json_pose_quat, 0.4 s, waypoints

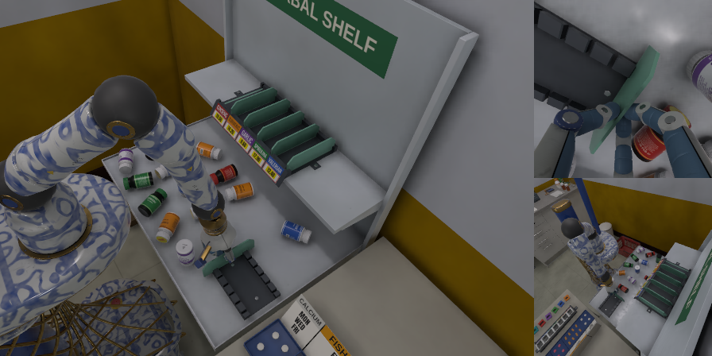R 394 -190 795, 12 0 -99, 0 100 0, 3, tips 0 -13 147, 8 5 146, -6 4 146. Base. Camera 142 -658 1728, 42 50 -76, 81 -59 5
{"arm": {"position": [0.394, -0.190, 0.795], "rotation": [0.062, 0.001, 0.998, 0.000], "gripper": 0.003, "thumb": [0.000, -0.013, 0.147], "index": [0.008, 0.005, 0.146], "middle": [-0.006, 0.004, 0.146]}, "base": [0.000, 0.000, 0.000]}

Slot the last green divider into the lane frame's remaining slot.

{"arm": {"position": [0.394, -0.190, 0.801], "gripper": 0.005, "thumb": [0.000, 0.004, 0.138], "index": [-0.011, -0.006, 0.133], "middle": [0.013, -0.007, 0.132]}}
